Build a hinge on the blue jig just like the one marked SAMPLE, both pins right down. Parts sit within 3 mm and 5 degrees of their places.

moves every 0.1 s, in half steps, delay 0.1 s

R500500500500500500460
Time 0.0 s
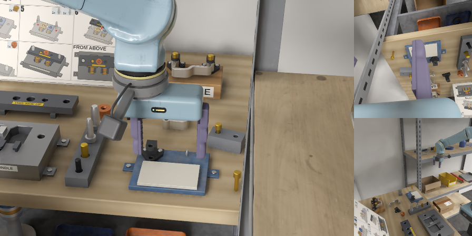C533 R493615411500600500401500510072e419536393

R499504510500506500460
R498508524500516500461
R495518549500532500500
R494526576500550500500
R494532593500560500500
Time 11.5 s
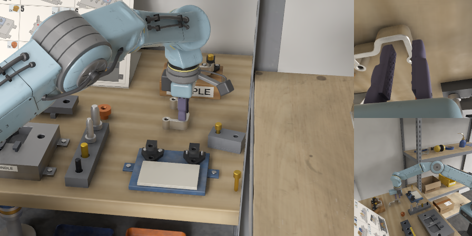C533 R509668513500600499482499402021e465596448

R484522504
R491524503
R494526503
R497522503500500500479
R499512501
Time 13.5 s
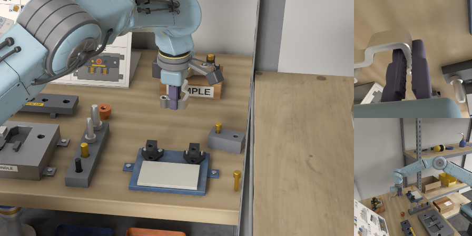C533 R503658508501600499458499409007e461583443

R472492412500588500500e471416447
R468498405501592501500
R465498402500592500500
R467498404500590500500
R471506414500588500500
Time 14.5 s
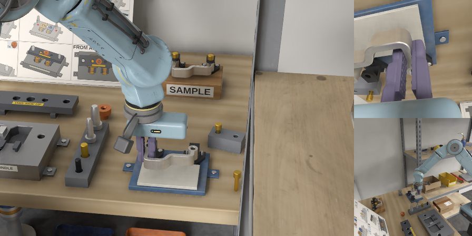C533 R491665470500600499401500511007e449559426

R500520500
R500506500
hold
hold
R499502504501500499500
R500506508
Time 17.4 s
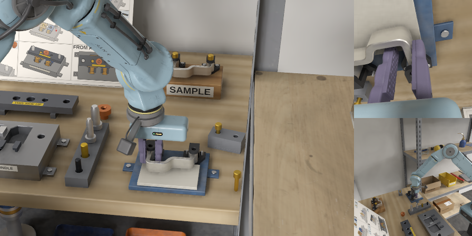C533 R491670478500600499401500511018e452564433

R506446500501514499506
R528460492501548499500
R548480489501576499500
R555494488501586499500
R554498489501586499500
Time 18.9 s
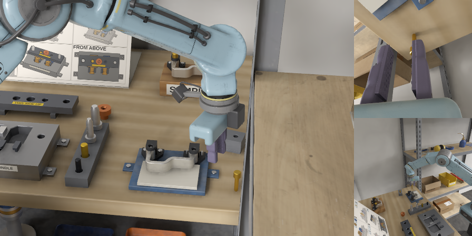C533 R527659470505600495555501583024e454575444

R535514490501546499500
R524514493501526499500
R513510496
hold
R500500500
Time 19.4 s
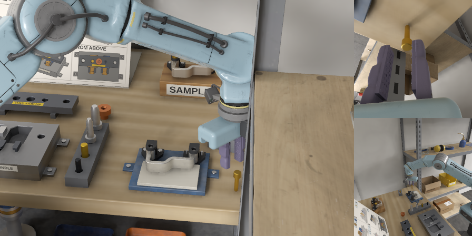C533 R533662468505600494578500563024e458583446

hold
R501502499
R504506493
R507512487
R509516486
R507518487
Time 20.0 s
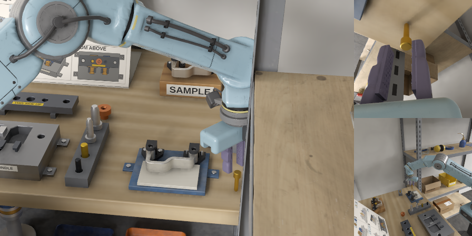C533 R534664466505600494577500563024e459584446

R504518490
R501514493500500500476
hold
hold
hold
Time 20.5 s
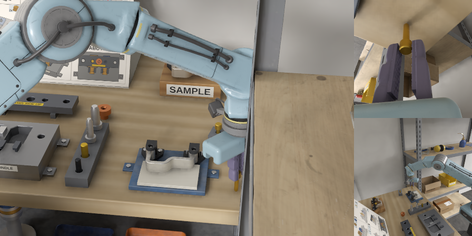C533 R535667464505600494577500563013e461585445

hold
hold
R500496500
R500490500
R500478500
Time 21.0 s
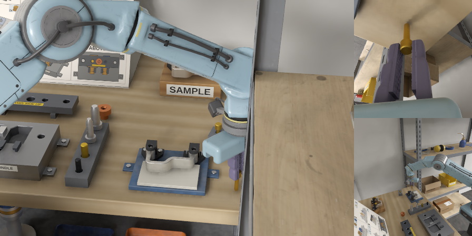C533 R535667464505600494577500563012e461585445

R500464500
R496450507500490500500
R481440521500464500500
R466444537500442500500
R450464549500430500500
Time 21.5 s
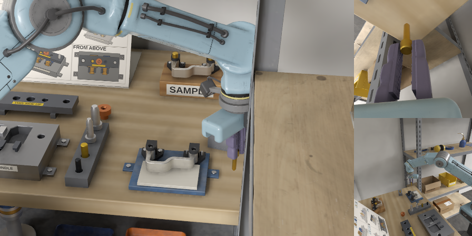C533 R533655467506600495565500576012e458579444

R447486552499424501500
R459498538499420501500
R473498521500416500500
R479498513500414500500
R477498511500416500500
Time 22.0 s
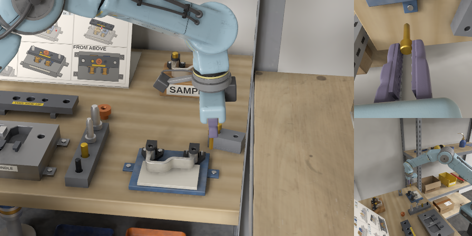C533 R522652477507600499495501600012e452571441

R477498511500416500500
R477500511500416500500e510486470
R479504513500426500500
R479508513500444500500
R476512515500462500500
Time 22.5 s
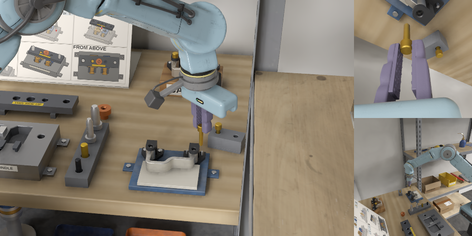C533 R516652480505600504429501570012e453567435

R480512514500480500500
hold
R499502501500498500500
hold
hold
R501506501501500501500
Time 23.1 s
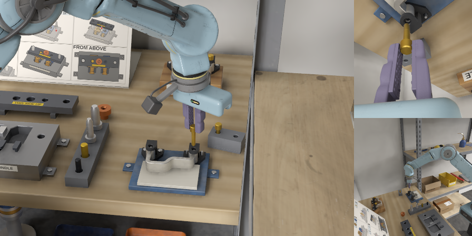C533 R513654483505600505420501560012e453567435

R504512501503500503500
R504514501
R501512501
R500512500
R500514500
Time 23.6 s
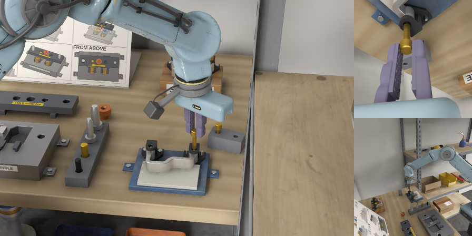C533 R513657483503600506420499560012e455568435

R500514500
R500514500
R501518499
R501524499
R500526500
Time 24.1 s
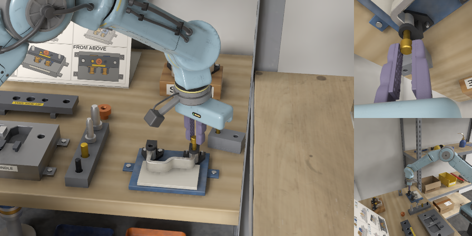C533 R513661483503600506420499560012e456570435

R500522500
R500512500
hold
hold
R500504500500500500511
hold
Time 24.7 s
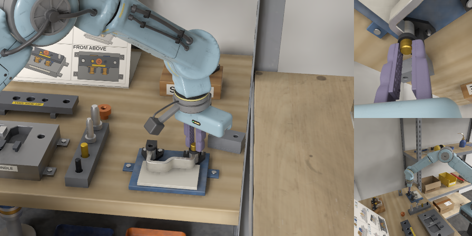C533 R513665483503600506420499560012e457572436

hold
hold
R501496501
R501490501
R500482500
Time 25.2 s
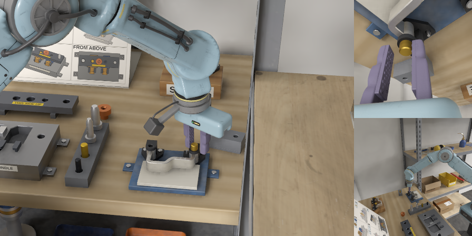C533 R513665483503600506420499560024e457572436

R497474500
R507472516499496501500
R524478541496488501500
R536490560493482504500
R539500560491478506500
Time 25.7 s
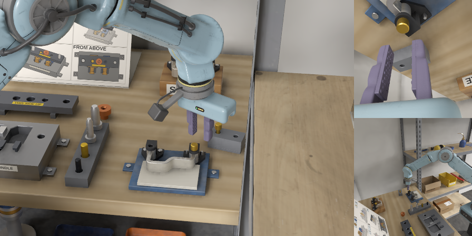C533 R516659487503600505417500556024e457573438

R535508550493480504500
R522516537496488501500
R514516523
R507508510
R504502501500500500500
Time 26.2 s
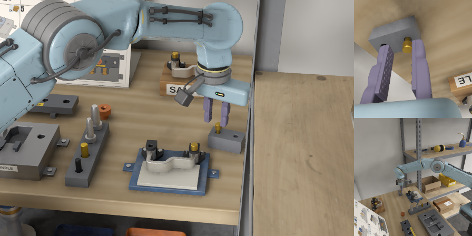C533 R523661499499600499411500545024e463591447

hold
hold
R504508507
R508518514
R510526516
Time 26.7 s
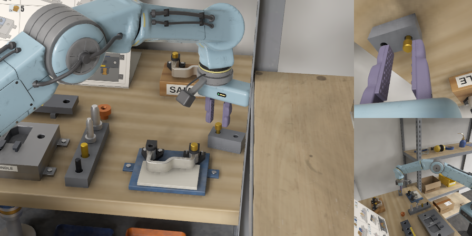C533 R524662500499600499411500545024e464594448

R507524510500500500476
hold
R501504501
hold
hold
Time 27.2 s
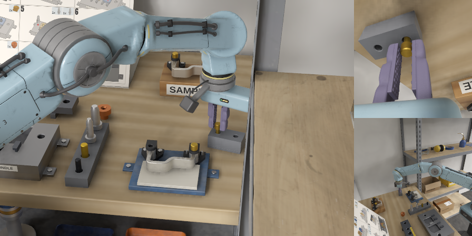C533 R525666502499600499410500545013e465599450

hold
R500498500
R500488500
R500474500
R500454500
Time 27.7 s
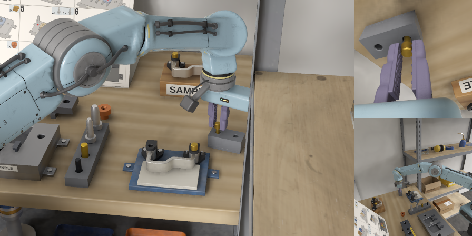C533 R525665502499600499411500545013e465599450

R496442499
R477448489
R455462477
R441470469
R432484466
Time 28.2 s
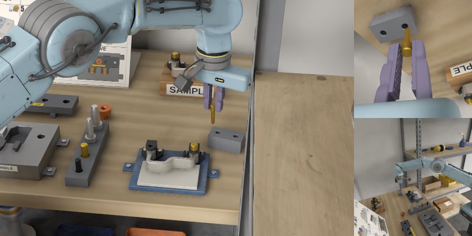C533 R521653500499600499411500545013e461587447

R427496463
R420500459
R414502453
R421508457
R444516471
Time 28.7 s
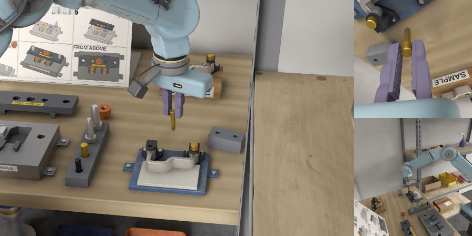C533 R498651487500600500411500545013e445562436

R469518486
R487510493
R497502497
hold
hold
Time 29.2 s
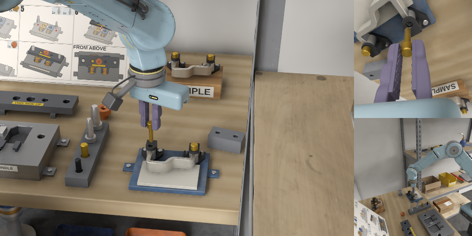C533 R492654484499600499411500545013e444560436

R499506501
R497510500503500500500
R497514500
R500512500
R500514500
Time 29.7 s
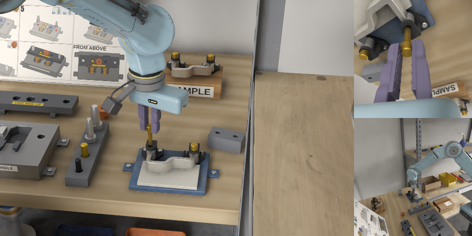C533 R491656484499600501411499545013e444560436

R501514499
R501512499
R500514500
R500518500
R500524500
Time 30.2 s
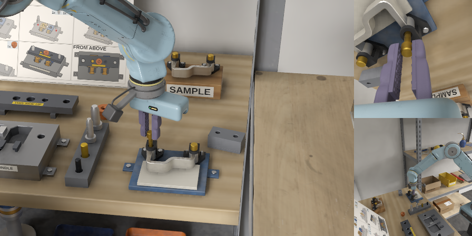C533 R491660484499600501410499545012e445562437

R500524500
R500522500
R499514499
hold
hold
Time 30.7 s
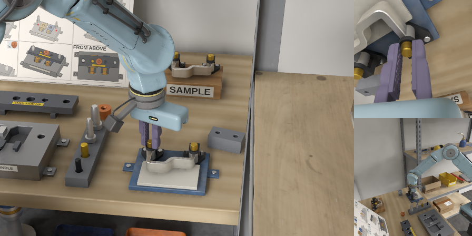C533 R492665484500600501411499545012e447564438

R500500500
hold
hold
hold
R500500500500500500511
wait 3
R500498500
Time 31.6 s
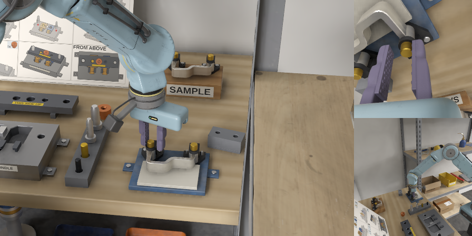C533 R491665485499600500411499545024e447564438

R500492500
R499484499
R497474500
R494464497500500500521
R493452487
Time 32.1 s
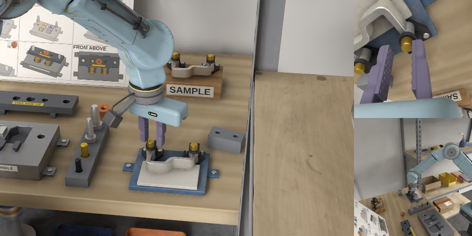C533 R491662484499600501411499545024e446562437

R489442477
R487442473
R487448476
R490462482
R496478490
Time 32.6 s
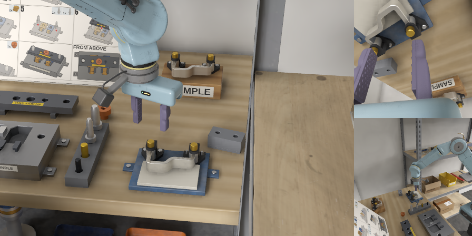C533 R488647479499600501411499545045e439554430

R499492496
hold
hold
hold
hold
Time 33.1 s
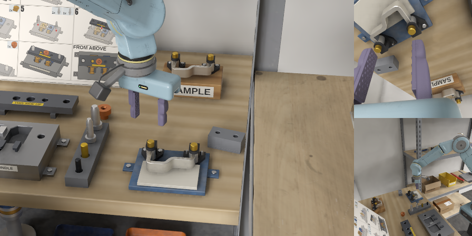C533 R488645478499600501411499545045e438552428

hold
hold
hold
hold
hold
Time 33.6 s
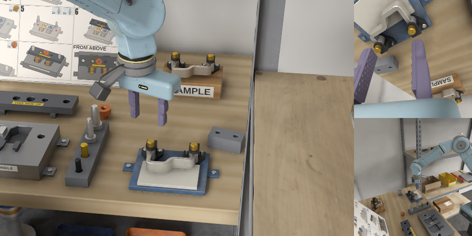C533 R488645478499600501411499545045e438552429

hold
hold
hold
hold
hold
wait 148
done
